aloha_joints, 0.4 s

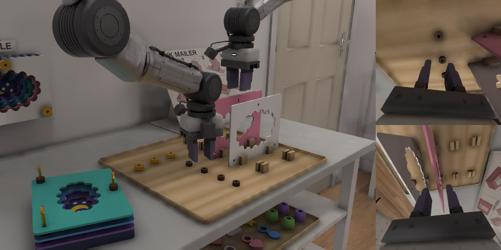R joints -32 55 -64 126 -11 -66 1, -29 -243 202, 0 0 -100, 98 -21 0, 34. L joints -5 5 -94 74 -6 -69 64, -30 -53 55, 0 0 -100, -53 -85 0, 32. Torso joints 689. Base. Camera -508 675 400, 55 -78 -29, -81 -58 0
[-0.085, 0.093, -1.645, 1.293, -0.097, -1.211, 1.121, 0.34, -0.562, 0.952, -1.111, 2.191, -0.193, -1.148, 0.025, 0.36, 0.689, 0.000, 0.000, 0.000]

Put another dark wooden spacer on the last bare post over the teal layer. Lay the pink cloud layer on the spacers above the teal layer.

[-0.093, 0.065, -1.649, 1.256, -0.102, -1.202, 1.128, 0.34, -0.562, 0.953, -1.111, 2.192, -0.193, -1.147, 0.025, 0.36, 0.689, 0.000, 0.000, 0.000]
